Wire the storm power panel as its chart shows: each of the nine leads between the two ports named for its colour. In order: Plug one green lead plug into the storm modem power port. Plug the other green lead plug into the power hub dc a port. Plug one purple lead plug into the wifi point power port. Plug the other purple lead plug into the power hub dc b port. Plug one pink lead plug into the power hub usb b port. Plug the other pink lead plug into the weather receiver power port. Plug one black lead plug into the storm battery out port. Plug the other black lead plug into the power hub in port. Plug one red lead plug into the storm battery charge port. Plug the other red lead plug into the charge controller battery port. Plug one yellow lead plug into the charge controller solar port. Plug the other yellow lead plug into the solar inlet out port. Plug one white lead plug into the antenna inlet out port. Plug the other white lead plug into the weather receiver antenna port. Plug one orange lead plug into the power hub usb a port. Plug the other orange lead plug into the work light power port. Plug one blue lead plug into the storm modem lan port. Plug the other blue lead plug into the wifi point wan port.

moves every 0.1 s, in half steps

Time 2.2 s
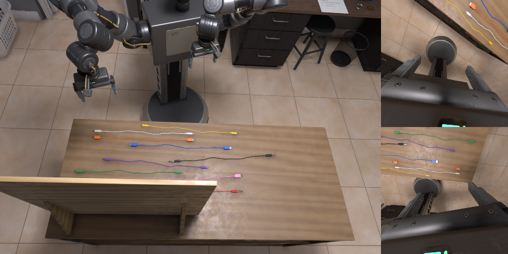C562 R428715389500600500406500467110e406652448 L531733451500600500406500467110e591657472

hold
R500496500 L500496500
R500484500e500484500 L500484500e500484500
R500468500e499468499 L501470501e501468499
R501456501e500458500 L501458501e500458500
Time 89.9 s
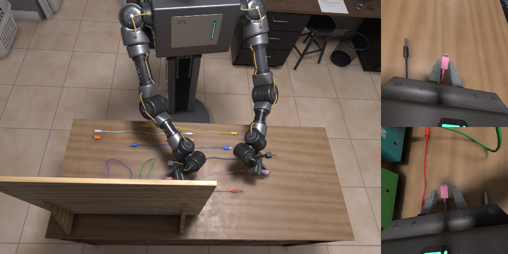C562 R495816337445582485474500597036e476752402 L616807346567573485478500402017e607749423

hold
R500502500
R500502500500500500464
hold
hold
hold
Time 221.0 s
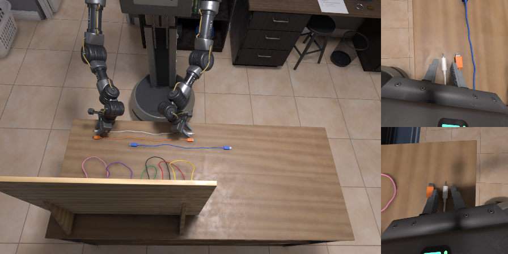C562 R398815399445582485474500597032e396755477 L522815400555582485474500404031e532750472

R500512500 L500510500
R500508500 L500506500
L500506500
hold
hold
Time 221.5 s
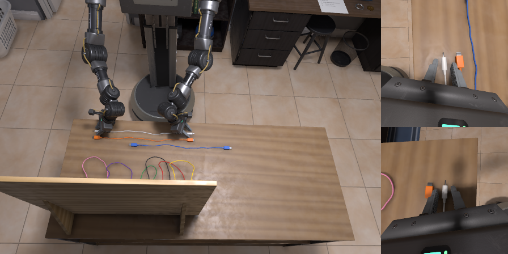C562 R398816399445582485474500597032e397755477 L521816400555582485474500404031e531750472

R500502500500500500468 L500502500500500500469
hold
hold
hold
hold
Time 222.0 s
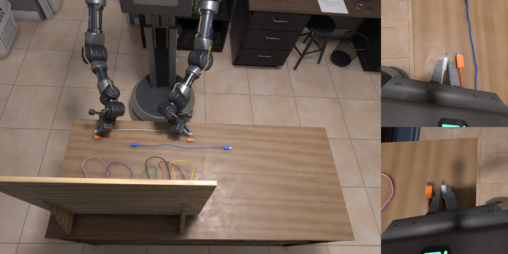C562 R398816399445582485474500597012e397755477 L521816400555582485474500403012e530750472

hold
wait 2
R499482499 L501486499
R500458500499498501500 L503468497500502500500
R503424500497492503500 L501442499500510497500
R508398500499484504500 L497422500501518496500
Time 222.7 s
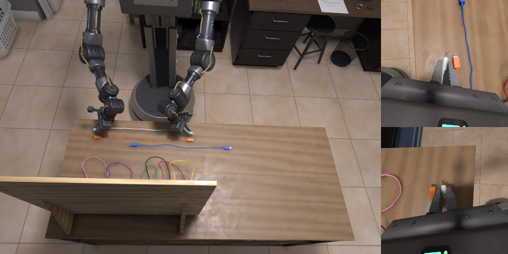C562 R399810399445582483473501596012e393755477 L522811400555582484472500404012e535751472

R513388501498472509500 L497412500500530494500
R520392499495462512500 L494410500497540494500
R526410502495458512500 L492422503495546493500
R528424502494454513500 L489430506494548492500
R533438506492452512500 L489438509494550492500e536514520
